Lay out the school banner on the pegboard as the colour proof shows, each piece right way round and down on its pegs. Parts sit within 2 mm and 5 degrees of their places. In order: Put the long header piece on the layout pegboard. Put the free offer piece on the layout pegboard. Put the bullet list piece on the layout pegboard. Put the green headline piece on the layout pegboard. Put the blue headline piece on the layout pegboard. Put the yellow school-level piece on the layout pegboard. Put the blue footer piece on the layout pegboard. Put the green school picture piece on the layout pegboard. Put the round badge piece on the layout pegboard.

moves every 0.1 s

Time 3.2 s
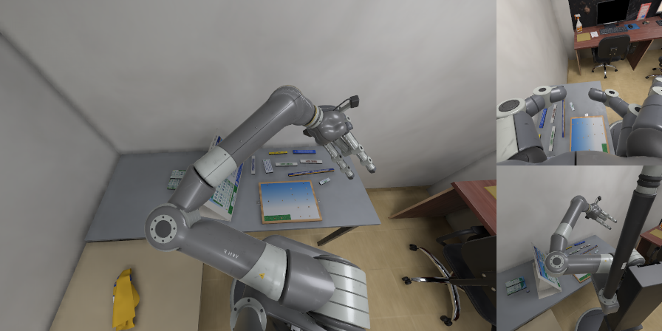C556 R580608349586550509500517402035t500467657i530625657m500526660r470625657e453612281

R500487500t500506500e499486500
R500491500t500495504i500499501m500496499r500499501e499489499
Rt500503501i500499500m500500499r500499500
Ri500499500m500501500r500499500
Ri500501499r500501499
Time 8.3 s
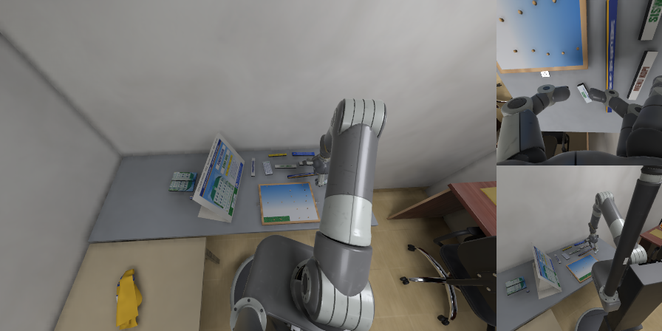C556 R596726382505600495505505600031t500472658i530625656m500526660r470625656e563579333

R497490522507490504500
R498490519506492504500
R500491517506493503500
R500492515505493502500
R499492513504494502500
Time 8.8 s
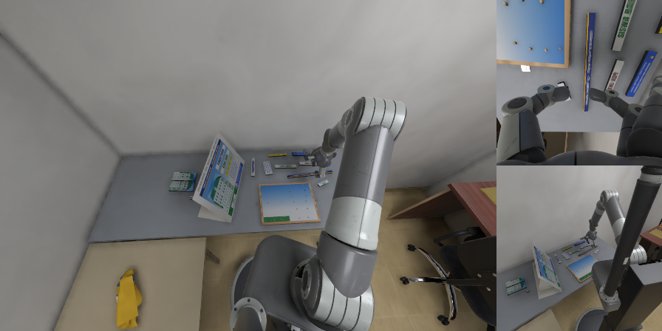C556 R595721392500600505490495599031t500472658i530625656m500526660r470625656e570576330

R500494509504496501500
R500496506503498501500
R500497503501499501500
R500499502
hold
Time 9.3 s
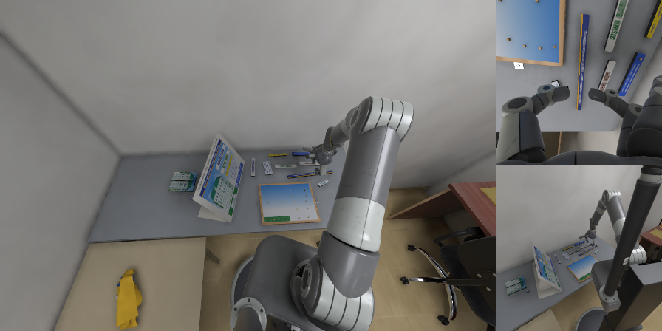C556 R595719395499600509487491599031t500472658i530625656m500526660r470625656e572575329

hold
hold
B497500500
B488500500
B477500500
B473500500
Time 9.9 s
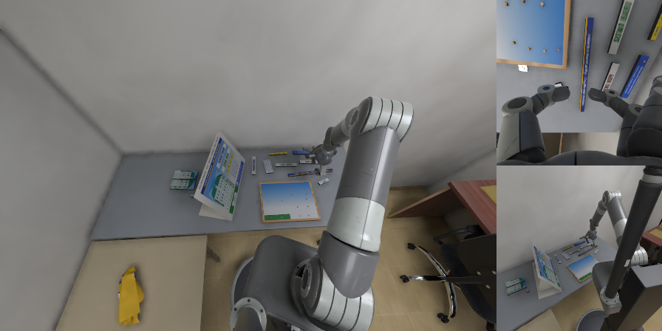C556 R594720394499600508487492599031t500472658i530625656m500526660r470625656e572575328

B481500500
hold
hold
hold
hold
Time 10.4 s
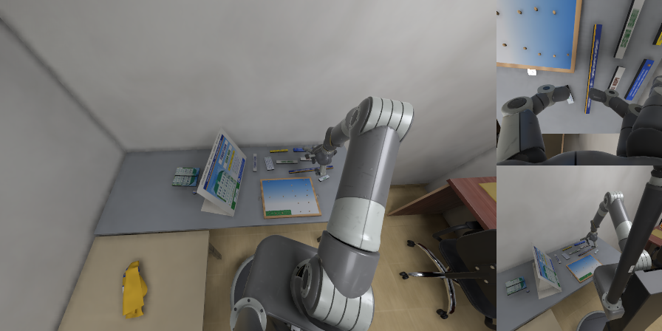C556 R594720394499600508487492599031t500472658i530625656m500526660r470625656e572575328

hold
hold
hold
hold
hold
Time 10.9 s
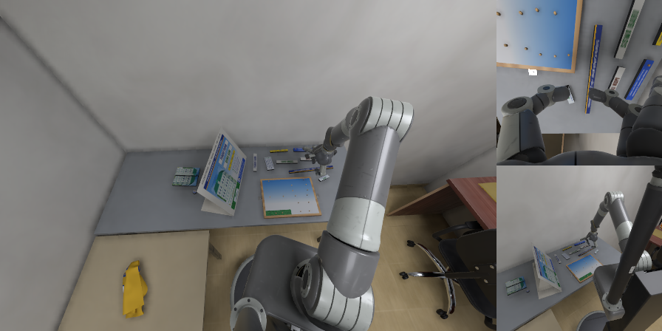C556 R595720395499600509487491599031t500472658i530625656m500526660r470625656e572575329

R502506505
R505513511
R508521517
R510527521
R510530523
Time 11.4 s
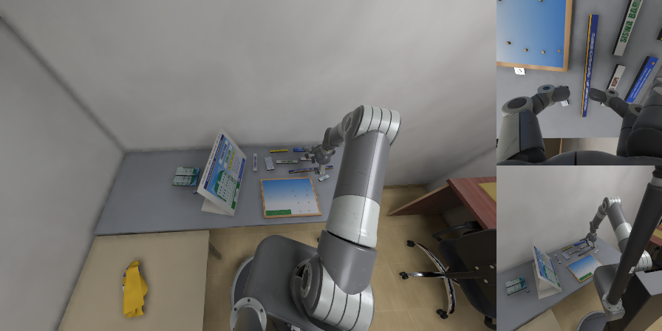C556 R597726400499600508487492599031t500472658i530625656m500526660r470625656e574586334

R510529523
R507524517
R505517510
R502508505
hold
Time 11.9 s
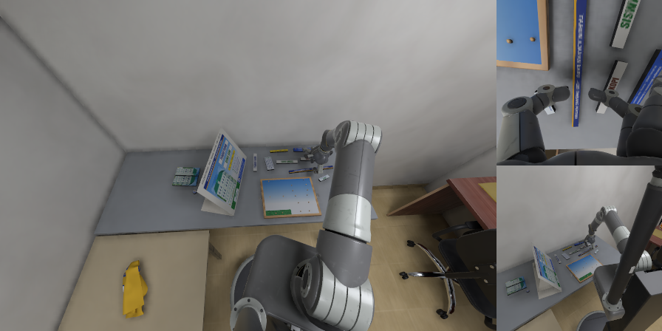C556 R601739409498600508487492599031t500472658i530625656m500526660r470625656e576601338

R500500500
R500500500
R500500500501500500500
hold
hold
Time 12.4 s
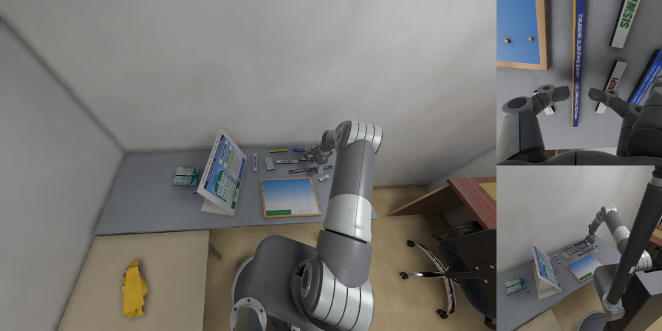C556 R601739409499600509487491599031t500472658i530625656m500526660r470625656e576601338

R497509499
R495517499
R495520499
R498518500
R499514500
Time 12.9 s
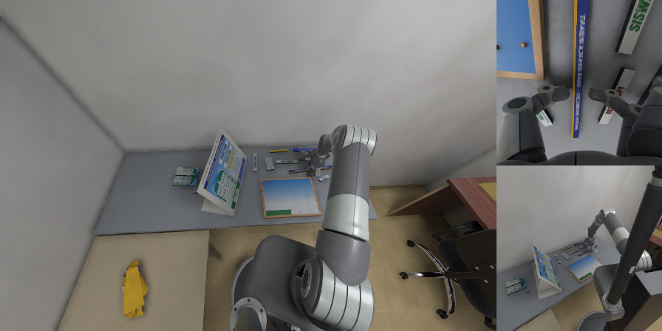C556 R600747409499600509487491599031t500472658i530625656m500526660r470625656e576607339

R500509499
hold
R500501500
R500500500
hold
Rt500503500m500496500
Rt500504500m500495500
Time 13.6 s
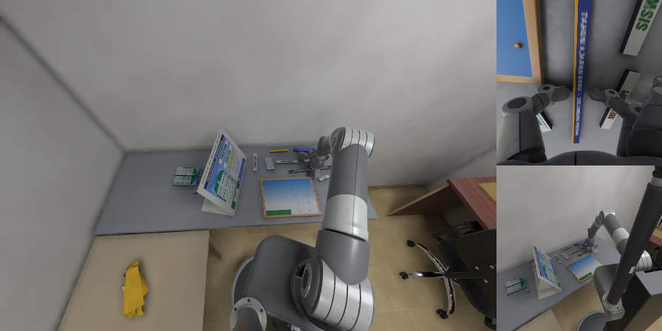C556 R599750409499600509487491599030t500472658i530625656m500526660r470625656e576609339

Rm500495500
Rt500504499m500495500
Rm500495500
Rt500503500m500495500
Rt500503500m500495500
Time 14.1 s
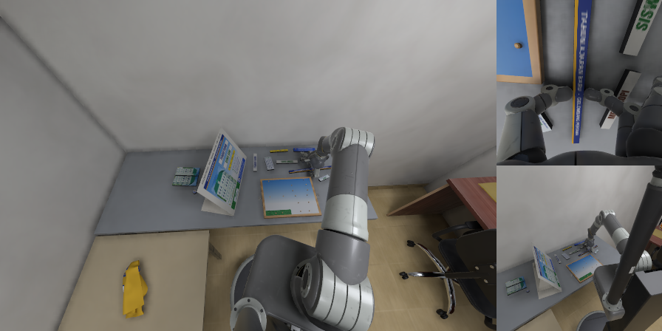C556 R599750409499600509487491599018t500477658i530625656m500518660r470625656e576609339

Rt500504500m500495500
Rt500500499i500499501m500498499r500499501
Rt500501499i500494505m500497498r500494505
Ri500493506r500493506
Rt500503499i500493506m500496498r500493506
Ri500492506r500492506
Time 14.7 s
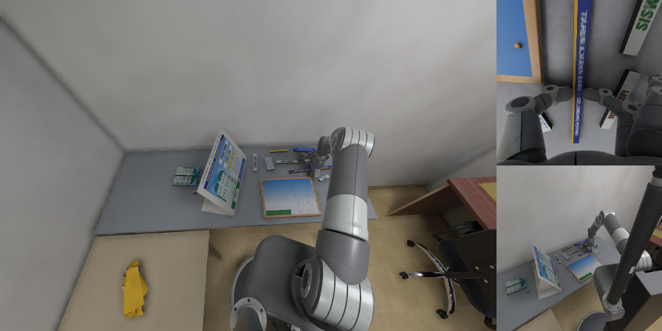C556 R599749409499600509487491599015t500478658i530619662m500516660r470619662e576609339

Ri500493505r500493505
hold
R500498500i500494504r500494504
R499490500
R496480498
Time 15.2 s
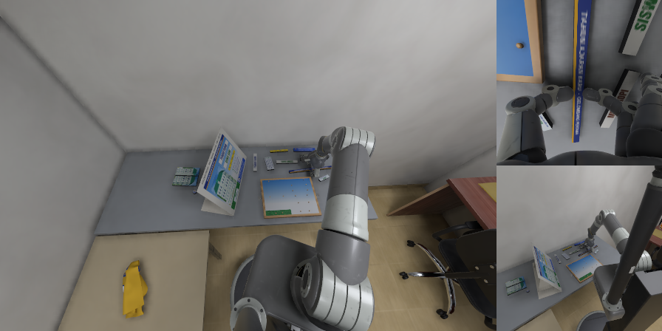C556 R599749409499600509487491599014t500478658i530611668m500516660r470611668e576607339

R486475493500501500500m500497499
R474477486500502500500t500502499m500498499
R460483479499502500500m500498500
R449488474499502500500t500505501i500516488m500497502r500516488
R444493472499503500500m500497502
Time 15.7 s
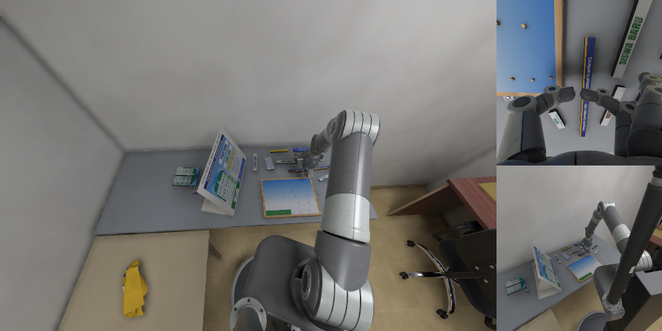C556 R582737400499600510490490599006t500482657i530611667m500511659r470611667e566589337

R444496472499503500500t500505501m500496501
R450500474499502500500t500505500
R466502482t500505500
R486501493t500505500
R499500499t500501499m500498499
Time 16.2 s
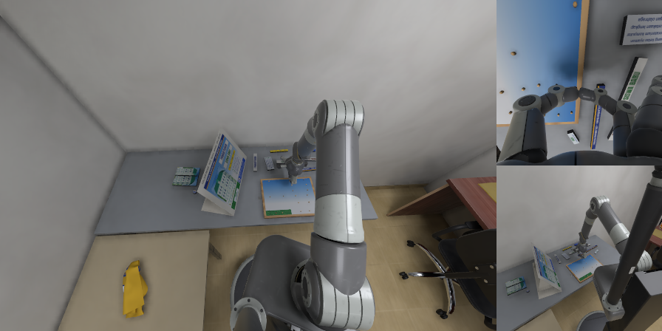C556 R561737389500600509493491599000t500488659i530624657m500508661r470624657e553581336

Rt500501498i500497502m500495498r500497502
Ri500495504r500495504
Ri500495504r500495504
Rt500499499i500498502m500500499r500498502
Rt500492500i500502499m500510500r500502499
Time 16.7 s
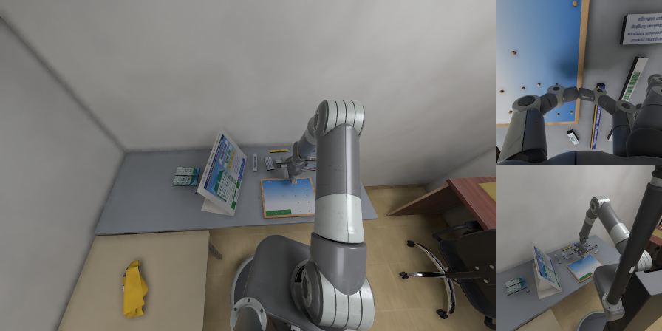C556 R561737389499600509493491599000t500487658i530620661m500507660r470620661e553581336

Rt500486502i500505496m500517500r500505496
Rt500486500m500517500
hold
Rt500495500
Rt500498500
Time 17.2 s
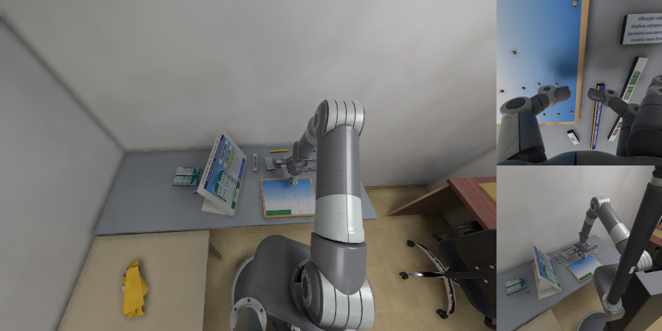C556 R561737389499600509493491599029t500473658i530624657m500525660r470624657e553581336

hold
hold
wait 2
R508500504
R518500509
R531501515500499500500
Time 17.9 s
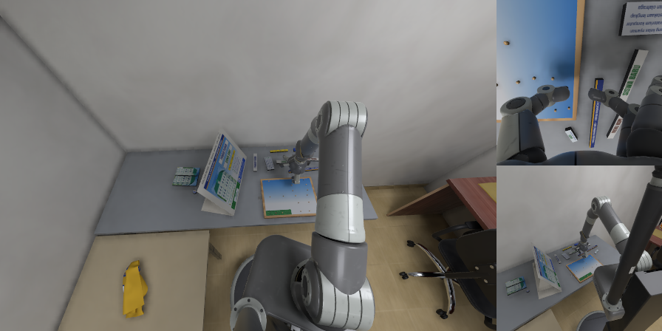C556 R567737392499600509493491599030t500472658i530624657m500525660r470624657e556582337

R540501520500498500500
R548501524500498500500
R551502526501498500500
R549502525501498500500
R543502522
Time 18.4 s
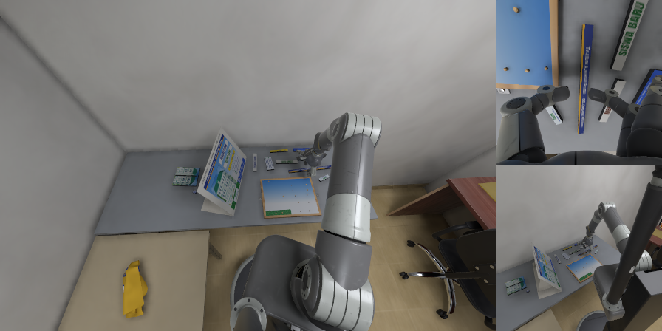C556 R592738405499600509489491599030t500472658i530624657m500525660r470624657e571593337

R532503516500499500500
R520504510
R510503505
hold
hold
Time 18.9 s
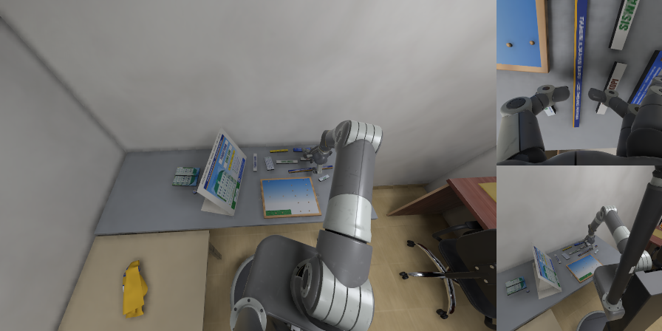C556 R600739409499600508488492599030t500472658i530624657m500525660r470624657e576601338

hold
hold
R498509501
R496518501
R496522500
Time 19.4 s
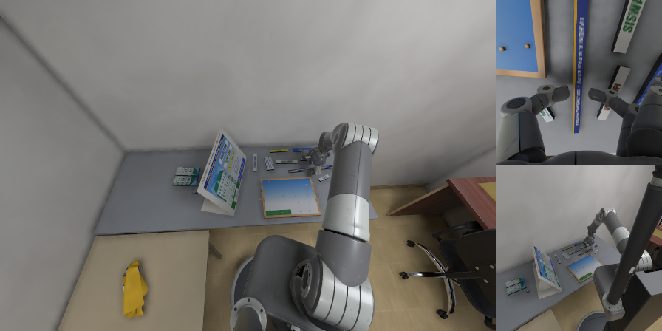C556 R599744409499600508488492599030t500472658i530624657m500525660r470624657e576604339

R498519500
R500513500
R500509500
hold
hold
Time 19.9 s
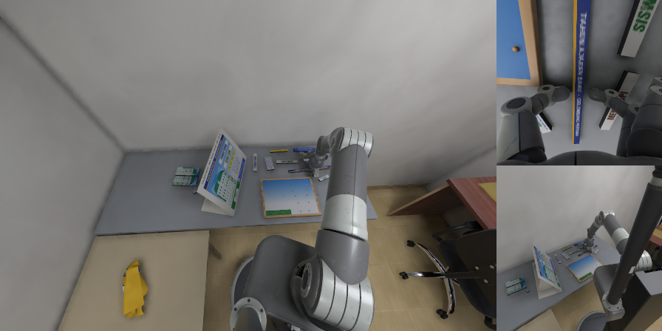C556 R599750410499600509488491599030t500472658i530624657m500525660r470624657e576609340

hold
hold
Rt500506500m500495500
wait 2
Rt500504500m500495500
Rm500495500
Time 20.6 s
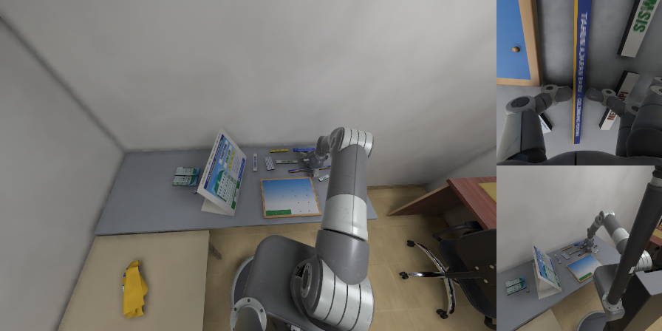C556 R599750409499600509488491599020t500478658i530624657m500520660r470624657e576609339

Rt500503500m500495500
Rt500503500m500499500
Rt500500499m500498499
Ri500496503m500497498r500496503
Rt500501498i500494505m500495498r500494505
Rt500502499i500494505r500494505
Ri500492506m500497499r500492506
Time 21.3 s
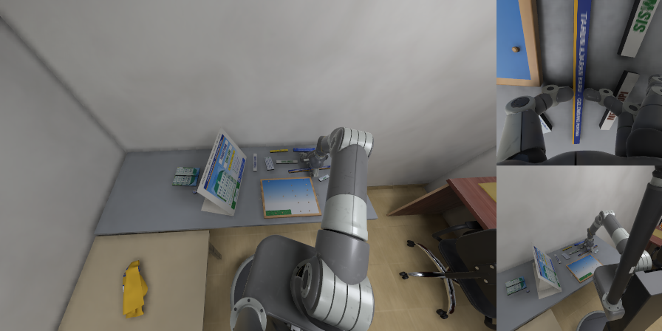C556 R599750409499600509488491599015t500479658i530619661m500516660r470619661e576609339

Ri500493506r500493506
Ri500494504r500494504
Ri500496503r500496503
R500495499i500499500r500499500
R499485499i500498501r500498501
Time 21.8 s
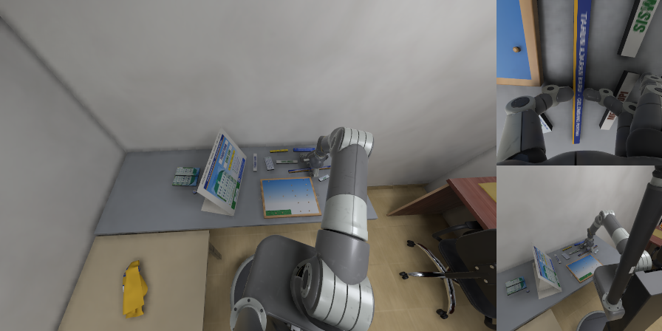C556 R599749409499600509488491599015t500479658i530611668m500517660r470611668e576608339

R492477496
R480474490500501500500i500497502r500497502
R467479482
R454485476500502500500
R446491472500503500500
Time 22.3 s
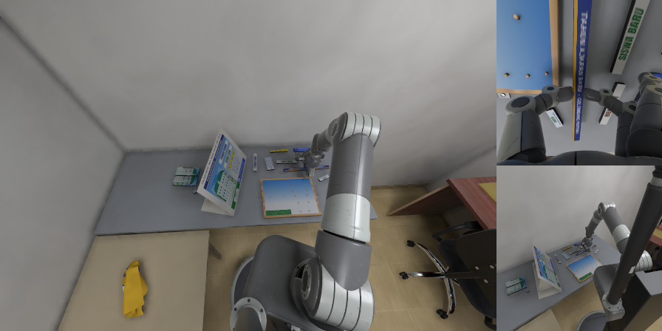C556 R585738402499600510490490599015t500479658i530608669m500517660r470608669e568591337

R443494470499503500500
R447498471499502500500
R454501475499502500500
R467506482t500502500m500498500
R481512490m500498500
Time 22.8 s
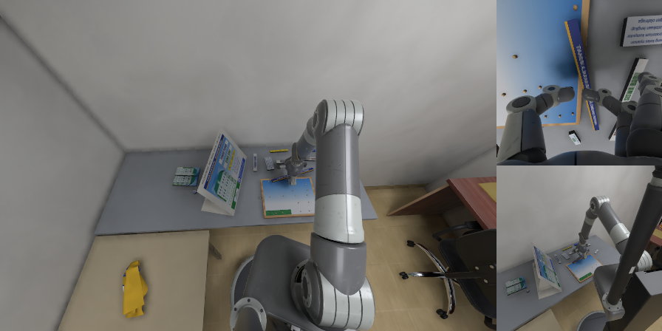C556 R559737388500600509495491599011t500480657i530608669m500514659r470608669e552581337

R491513495t500504500i500517487m500497501r500517487
R497508498t500505500m500497501
R500503500i500514489m500496501r500514489
R500501500t500504500m500496500
R500501500t500504500m500496500
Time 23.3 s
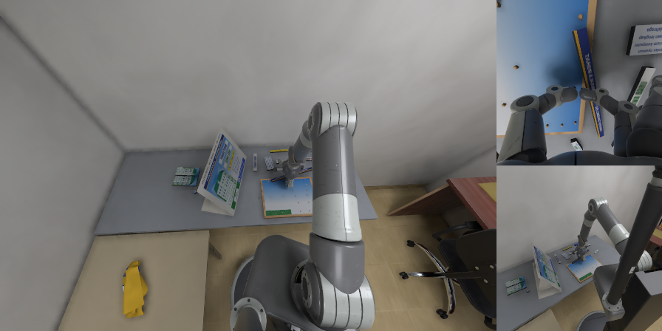C556 R556741387500600509494491599001t500485657i530624657m500509660r470624657e550584338

Rt500504500
Rt500504500
Rt500496500m500506500
Rt500487501m500514500
Rt500484500m500516500
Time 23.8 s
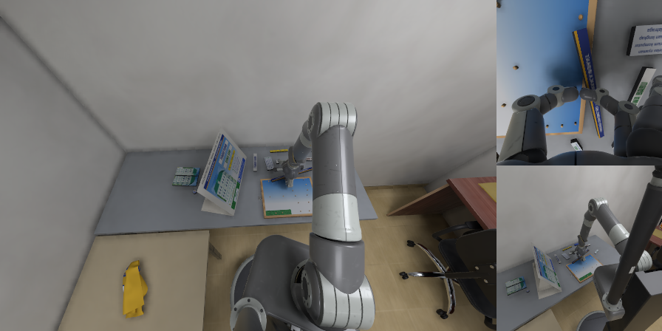C556 R556742387500600509494491599005t500485658i530625657m500513660r470625657e550584338

hold
hold
hold
hold
hold
hold
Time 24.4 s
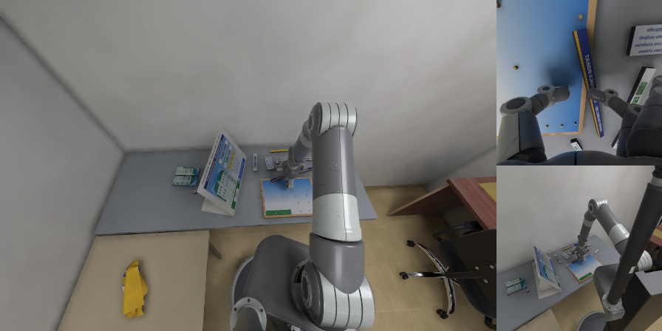C556 R556742387500600509494491599030t500472658i530625657m500525661r470625657e551584338

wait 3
R503492502500498500500
R507484506500495500500
R517485515499488500500
R525492523498482500500
R525499523498483500500
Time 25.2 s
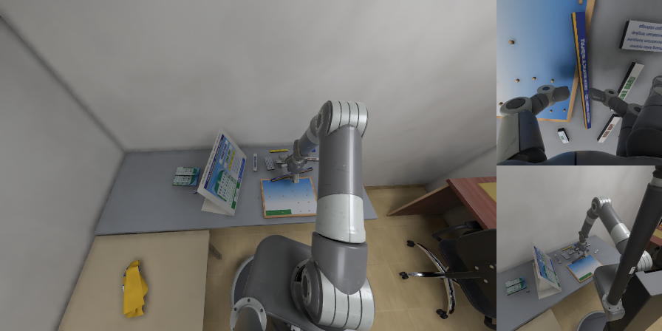C556 R563736393499600508477492597030t500472658i530625657m500525661r470625657e557583337

R520504516498487500500
R510503508
hold
R500499501501500500500
hold
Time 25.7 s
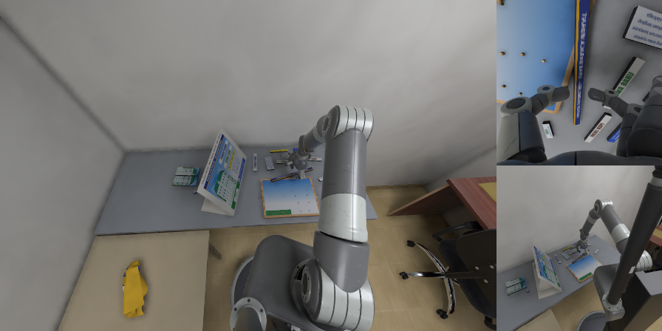C556 R568737398498600506466494594030t500472658i530625657m500525661r470625657e562587337

hold
hold
R499509499
R498517499
R499520500500499500500
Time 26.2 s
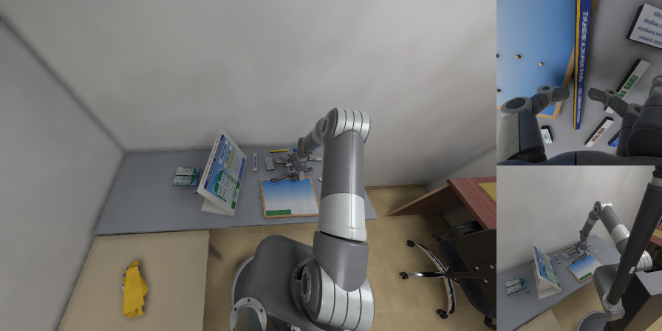C556 R568742397498600506466494594030t500472658i530625657m500525661r470625657e562590339

R500517500
R500513499
R500508500
hold
hold
Rt500500501
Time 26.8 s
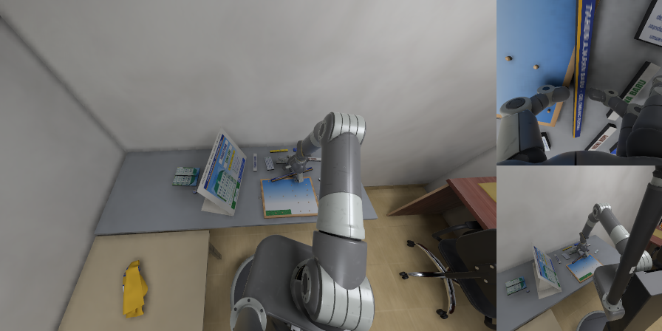C556 R568746398498600506465494594030t500472657i530625657m500525661r470625657e562595340

R499503500
Rt500505501m500495499
Rm500494499
hold
Rt500503501m500495500
Rt500502501m500495500
Rt500502501
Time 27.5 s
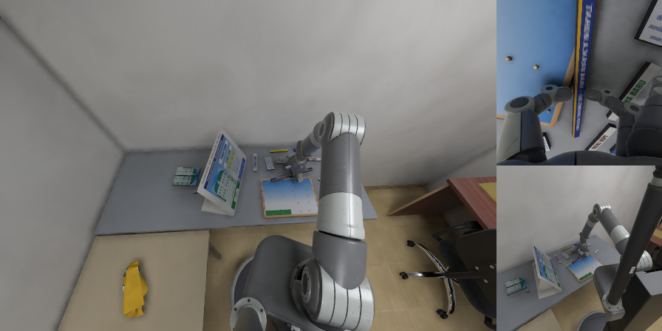C556 R568746398498600506465494594018t500477657i530625657m500518660r470625657e562595340

R500503500500500500500t500503501m500495500
Rt500503501m500495500
Rt500499501m500499500
Rt500501500i500496503m500497498r500496503
Ri500493506r500493506
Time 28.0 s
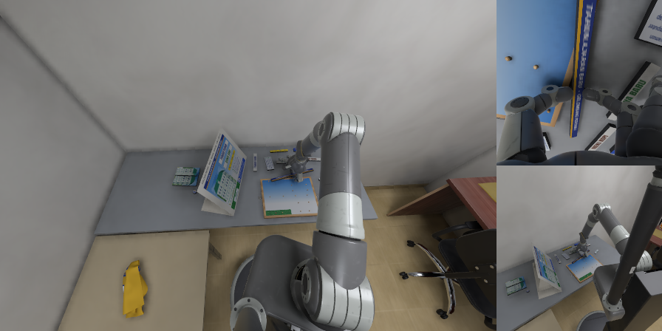C556 R568746398498600505465494594014t500478657i530623659m500515660r470623659e562595340

Rt500502500i500493506m500496498r500493506
Ri500492506r500492506
Ri500492506r500492506
hold
Ri500494504r500494504
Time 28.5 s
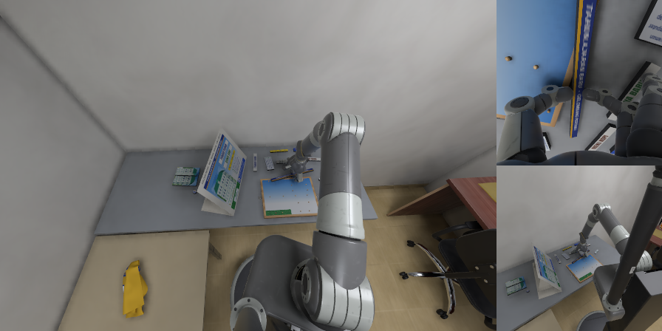C556 R568746398498600505465494594014t500478657i530612667m500515660r470612667e562595340

R499502500
R500501500
R500499500
R500497500
R500495499
R500493499t500503499i500499501r500499501
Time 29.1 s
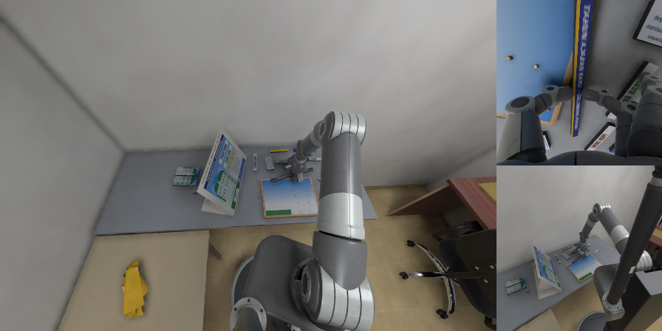C556 R568745397498600506465494594013t500478658i530609669m500514659r470609669e562593340

R500492500
R500491500
R500494500
hold
hold
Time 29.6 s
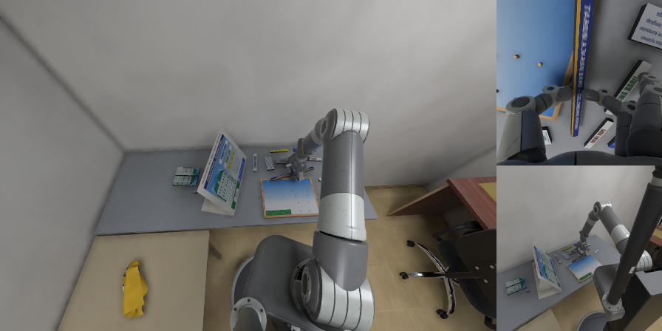C556 R568742397498600506465494594012t500479658i530608670m500514660r470608670e562591339

R504494500
R511488499
R526489497
R540493495
R552496493
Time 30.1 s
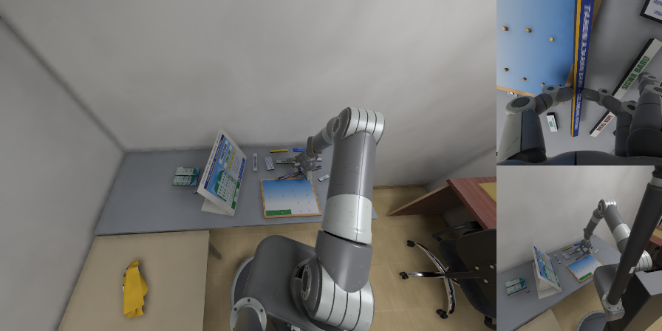C556 R581737396498600506465494594012t500479658i530608670m500514660r470608670e569588336

R559497493
R562498492
R562499492
R562500492
R561501493
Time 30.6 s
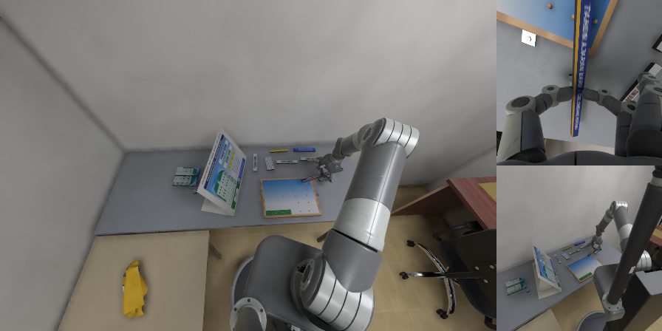C556 R615737392498600505465494594012t500479658i530608670m500514660r470608670e589592330

R562502493
R561502493
R554504493
R545506494
R530509496
